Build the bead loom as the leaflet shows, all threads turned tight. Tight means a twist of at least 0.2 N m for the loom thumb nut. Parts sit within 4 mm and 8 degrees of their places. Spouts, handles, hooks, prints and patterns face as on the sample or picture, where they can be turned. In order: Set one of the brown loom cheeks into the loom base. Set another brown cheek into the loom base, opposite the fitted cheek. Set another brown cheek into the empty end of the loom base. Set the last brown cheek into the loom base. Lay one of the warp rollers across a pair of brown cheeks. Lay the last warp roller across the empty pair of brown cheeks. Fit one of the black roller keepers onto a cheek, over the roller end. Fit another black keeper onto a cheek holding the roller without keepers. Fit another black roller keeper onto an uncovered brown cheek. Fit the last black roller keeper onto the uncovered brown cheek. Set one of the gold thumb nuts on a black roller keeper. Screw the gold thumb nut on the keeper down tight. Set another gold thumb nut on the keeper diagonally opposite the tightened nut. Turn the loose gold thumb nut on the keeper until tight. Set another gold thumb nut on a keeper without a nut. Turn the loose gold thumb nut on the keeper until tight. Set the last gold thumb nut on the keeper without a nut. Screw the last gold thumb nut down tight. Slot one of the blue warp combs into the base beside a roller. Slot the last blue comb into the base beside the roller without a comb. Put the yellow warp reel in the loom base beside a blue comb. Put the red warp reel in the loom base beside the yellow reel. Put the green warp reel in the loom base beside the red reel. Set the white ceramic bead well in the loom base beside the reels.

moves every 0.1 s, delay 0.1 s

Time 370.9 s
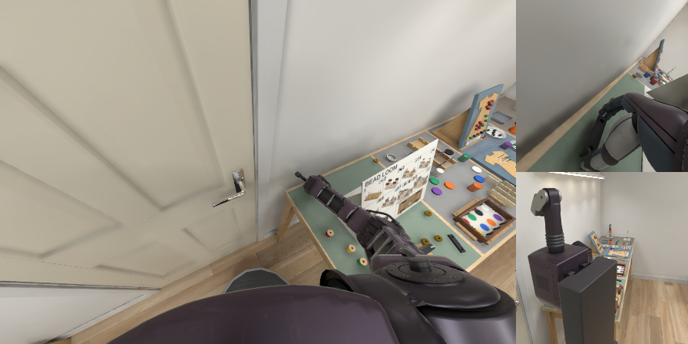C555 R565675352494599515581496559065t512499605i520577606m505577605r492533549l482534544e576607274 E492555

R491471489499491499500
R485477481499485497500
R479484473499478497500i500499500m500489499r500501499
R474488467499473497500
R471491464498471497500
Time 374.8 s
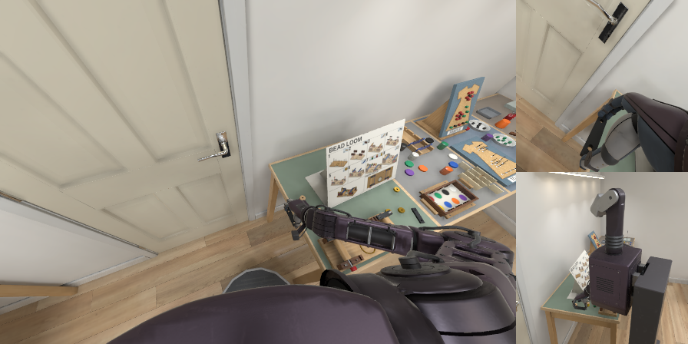C555 R530656307496600500465499594062t513500605i520573606m505578605r491536547l482535543e601590258 E492555

B442470514
B445472513
B448473512
B452476511
B458479510
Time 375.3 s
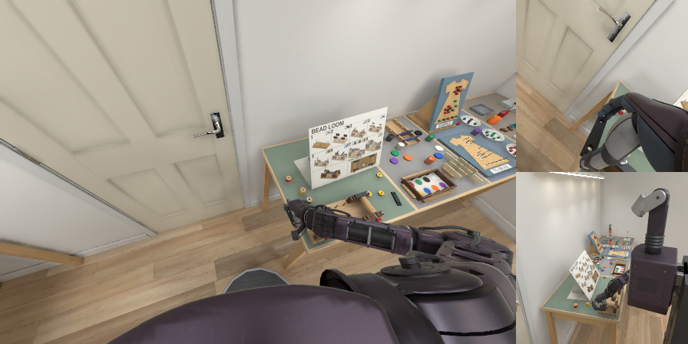C555 R530656307496600500465499594062t513500605i520573606m505578605r491536547l482535543e601590259 E492555

B465482508
B472486506
B480490505
B488494503
B496497501
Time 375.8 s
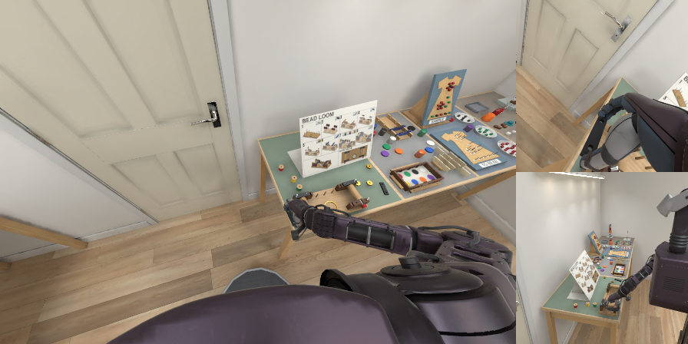C555 R529656307495600500465499594062t513500605i520573606m505578605r491536547l482535543e599590262 E492555

B500496501
B500490502
B499483504
B499476505
B499469507
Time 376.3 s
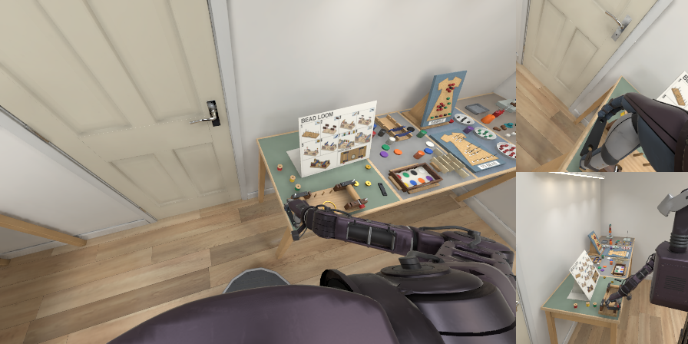C555 R530656307496600500465499594062t513500605i520573606m505578605r491536547l482535543e602590261 E492555

B499463508
B499459509
Rt499512500 B499454510
B499450511
B499446511
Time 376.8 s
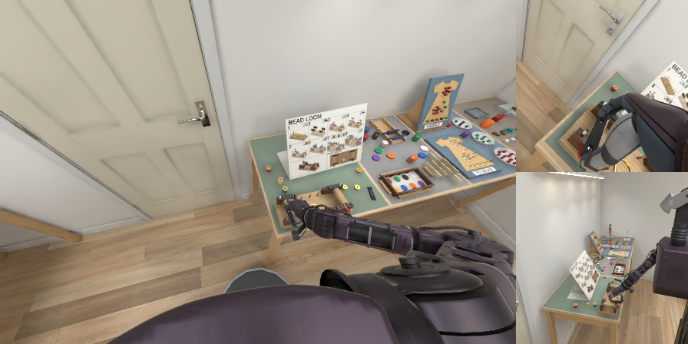C555 R530656307496600500465499594062t512501605i520573606m505578605r491536547l482535543e603590262 E492555

B499443512
B499441512
B499440513
B499439513
B499440513
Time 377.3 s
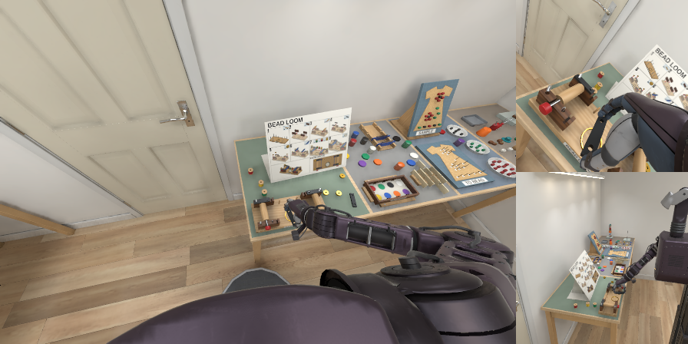C555 R530656307496600500465499594062t512500605i520573606m505578605r491536547l482535543e602590262 E492555

B499440513
B499442512
B499445512
B499449511
B499453510
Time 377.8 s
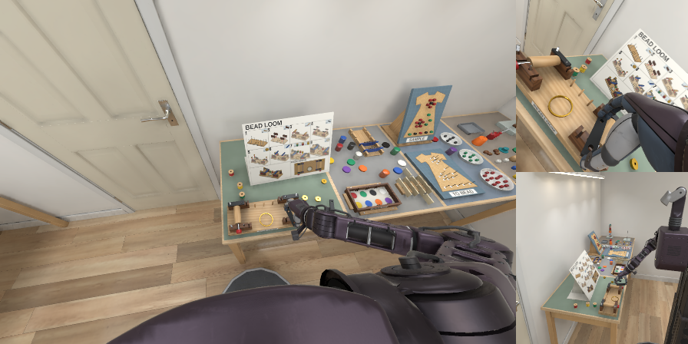C555 R529656307495600500465499594062t512500605i520573606m505578605r491536547l482535543e601590262 E492555

B499457509
B499463508
B499469507
B500474506
B500480504
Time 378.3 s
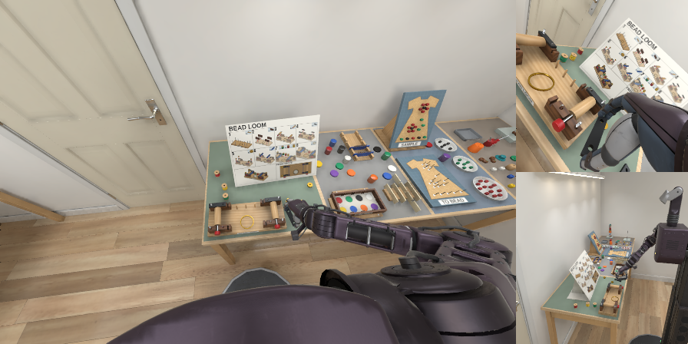C555 R529656307495600500465499594062t512500605i520573606m505578605r491536547l482535543e600590261 E492555

B500488502
B500495501
hold
hold
hold
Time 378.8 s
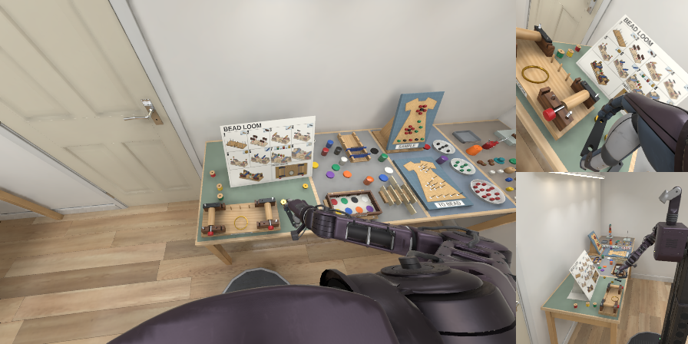C555 R529656307496600500465499594062t512500605i520573606m505578605r491536547l482535543e599590261 E492555

hold
hold
hold
hold
R492500499499497500500
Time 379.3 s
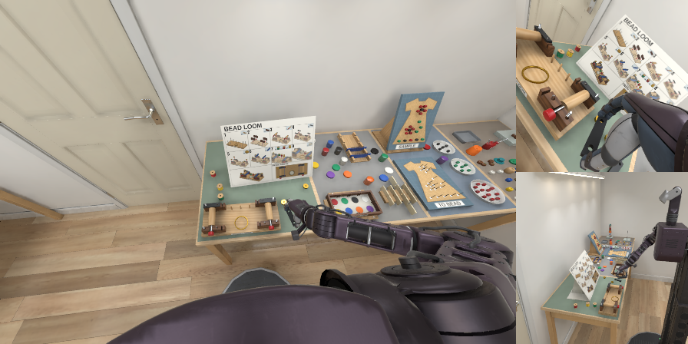C555 R530656307496600500465499594062t512500605i520573606m505578605r491536547l482535543e599590261 E492555

R484500499498493500500
R471500499497486500500
R460499498495481501500
R449500497494476502500
R444500496493473503500t501512500
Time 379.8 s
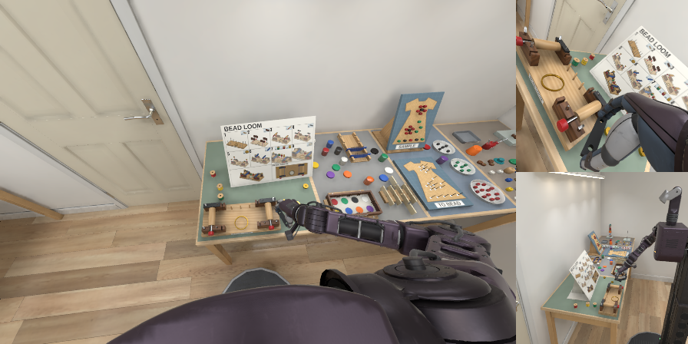C555 R517656306496600493446503584062t512500605i520573606m505578605r491536547l482535543e592595269 E492555

R441500496493472503500
R441499496493472504500
R441499496493472505500e459501541
R441499496493472506500
R442500497493473507500
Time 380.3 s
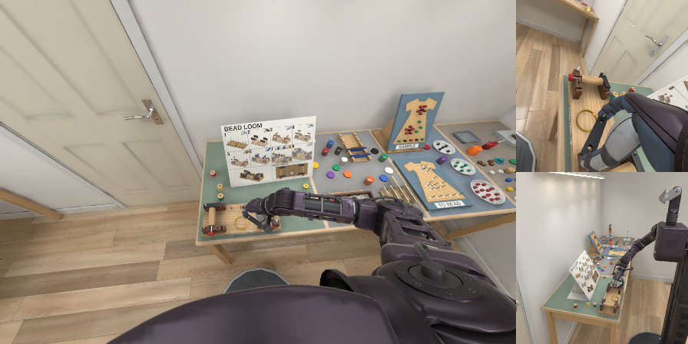C555 R488656303496598479413506548062t513501604i520573606m505578605r491536547l482535543e572598289 E492555

R441500496492472508500
R442500496492473508500
R444501496493474509500
R452503496495478508500
R462506496496483507500t499512501
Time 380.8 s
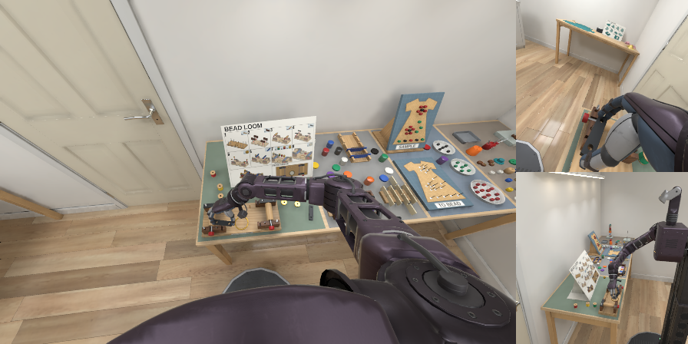C555 R460656301496594465400497504062t513501604i520573606m505578605r491536547l482535543e543599299 E492555

R476507496497489505500
R488507497498495503500
R496504499
hold
R499500499501500500500
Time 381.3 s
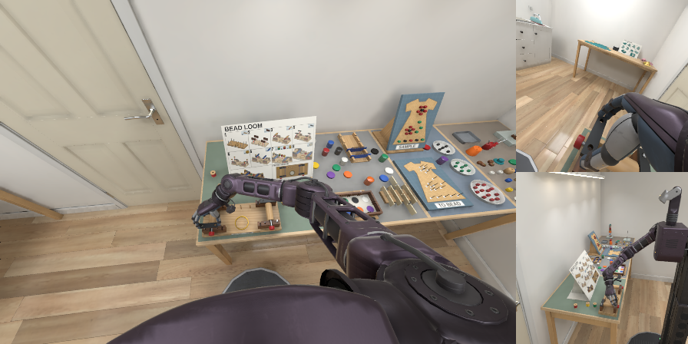C555 R451659300495592460401491491062t513500605i520573606m505578605r491536547l482535543e534601297 E492555

R499500499
hold
R500501499500499500500
R500502499
R500503499500498501500
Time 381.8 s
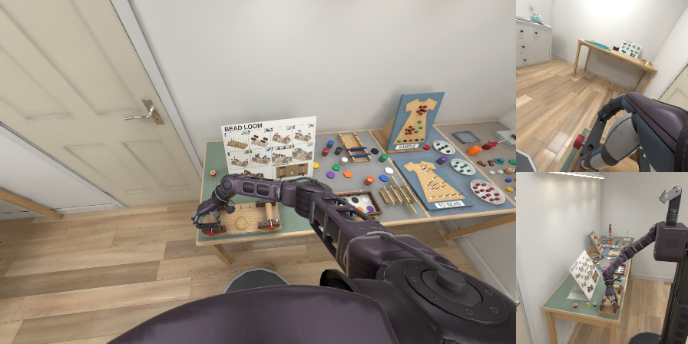C555 R451659300496592461401491490062t513500605i520573606m505578605r491536547l482535543e533601297 E492555

R500504500
R500505500
R500504500
R499504499
R499505499
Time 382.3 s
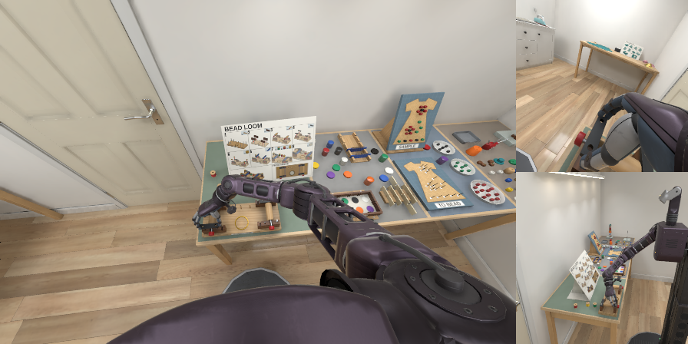C555 R452661300495592461401490488062t513500605i520573606m505578605r491536547l482535543e532602296 E492555

R499505499
R499505499
R499505499
R499505499
R499506499
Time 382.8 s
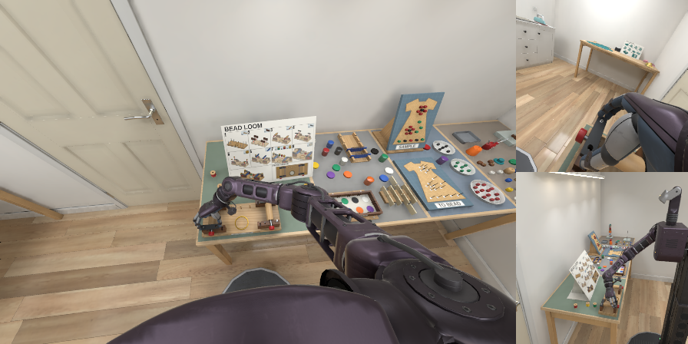C555 R451664300495592461401490488062t513500605i520573606m505578605r491536547l482535543e531603295 E492555

R499506499
R499505500
R499504500
Rt498513500
R500504499
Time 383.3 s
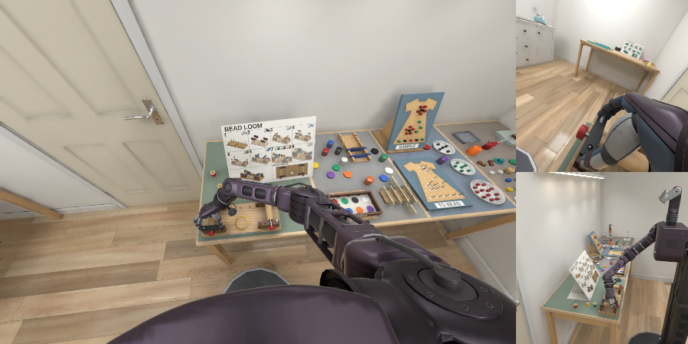C555 R451666301495592461401490488062t514500605i520572606m505578605r491536547l482535543e530604294 E492555

hold
R499500500
R499500499t496513500
hold
hold
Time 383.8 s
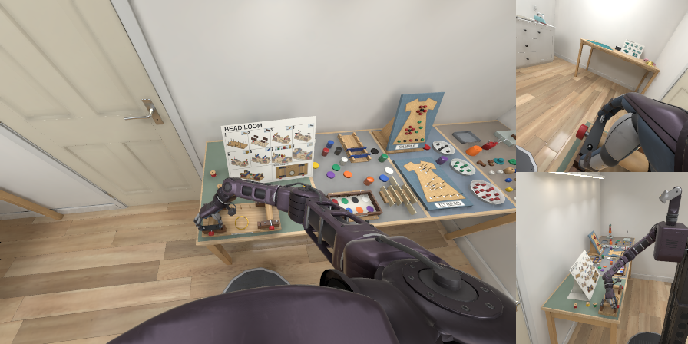C555 R451666301496592461401490488062t514500604i520572606m505578605r491536547l482535543e530604295 E492555

hold
R499501499500500500500
Rt496512501m501491500
R499500499t498506500i501500500m500496500
Rt501500500i500501500m499500500
R500499499t500498500i500503500m500502500
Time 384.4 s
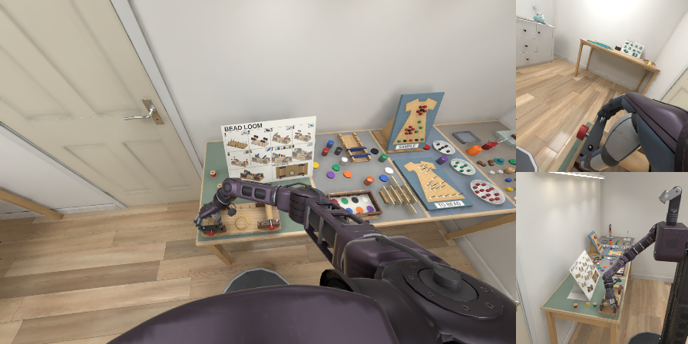C555 R451666300496592461401491488063t513499604i520572606m505578606r491536547l482535543e530604295 E492555

Rt500496500i500505500m500504500
R500496499t500492499i500509500m500509499r500500501l500499502
R499493500t500492499i500508500m500507500r500499503l500498503
R501487500500501500500t500495500i500508500m500503500r501497504l501498503
R504482500500502499500t499500500r500499505l501499504
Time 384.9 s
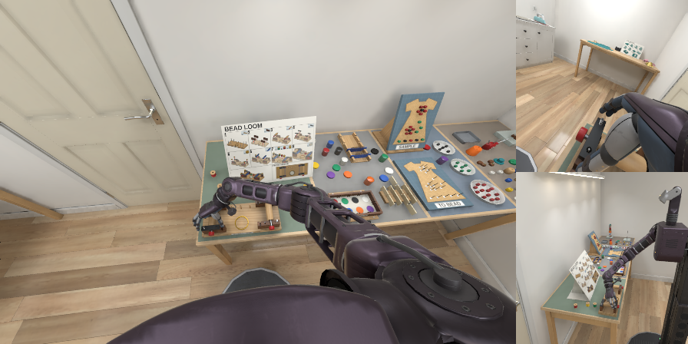C555 R452663300495592461401490489080t513490603i520584606m505587605r491534550l482533546e532603295 E492555

R512480501501506497500t500503501
R522482504502511495500r500500502l500500503
R535487506504517493500r500500502
R546494507504521491500
R552497509505525491500r500500502
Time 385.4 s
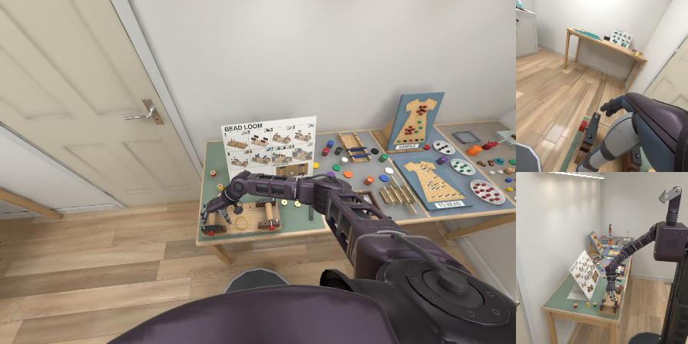C555 R465656303497594466401500510080t513493604i520586605m505586605r492534554l482533549e551598298 E492555

R554499509505527491500
R554499509505527491500
R554499509505527492500
R554500509505527492500
R555500510506528492500
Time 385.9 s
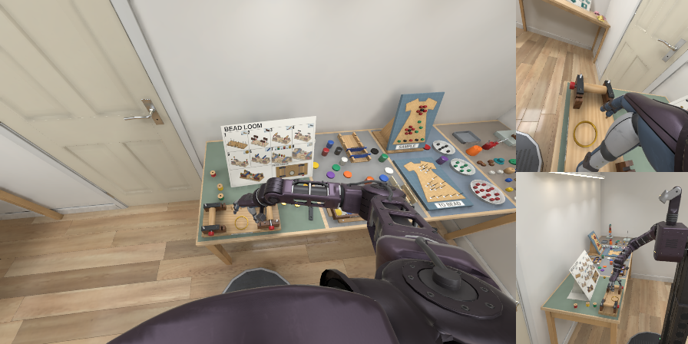C555 R490656308497597476414510550080t513493604i520586605m505586605r492534555l482533550e572595292 E492555

R555500510506528493500
R554500510506528494500
R554501510506528494500e530489474
R554501510506528495500
R554500510506528496500
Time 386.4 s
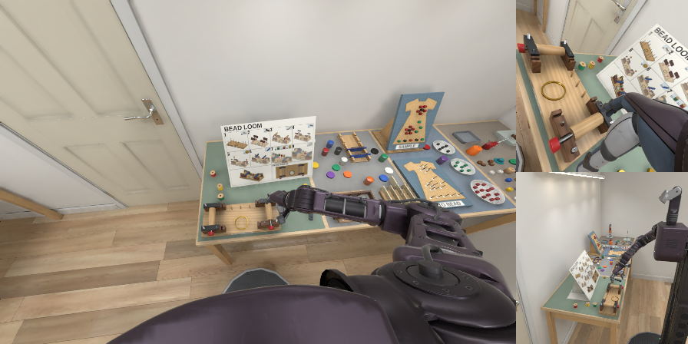C555 R520656314498599488454510588080t513493604i520586605m505586605r492534555l482533550e592590275 E492555

R554500509506528496500
R554500509506528496500
R554501510506528497500
R550503509506526498500
R543508508505523499500
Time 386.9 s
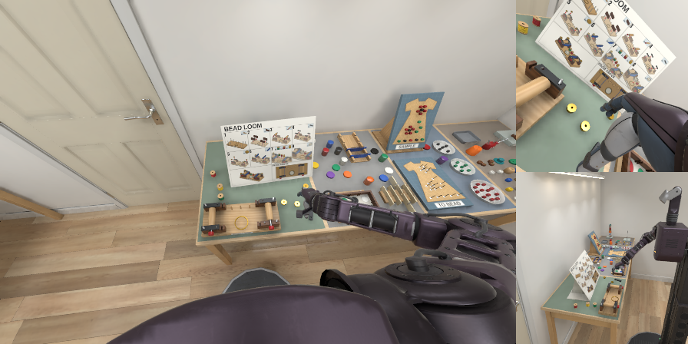C555 R548656320500600499500501600080t513493604i520586605m505586605r492534555l482533550e601585264 E492555

R531516506504517499500
R520525504503511499500e496508497
R509530502501506500500
R502530501
R500526499
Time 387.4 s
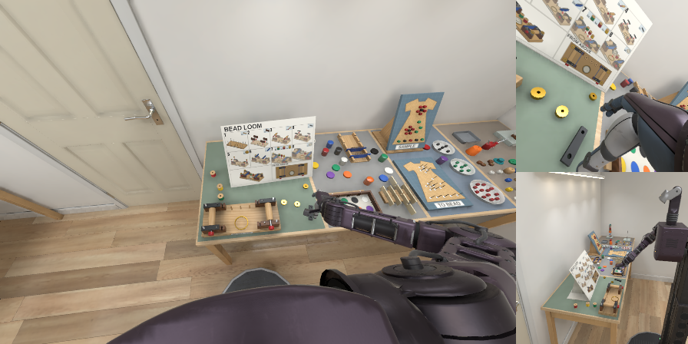C555 R558668322500600503519497598080t513493604i520586605m505586605r492534555l482533550e599589262 E492555

R499518499
R499511499
hold
hold
hold
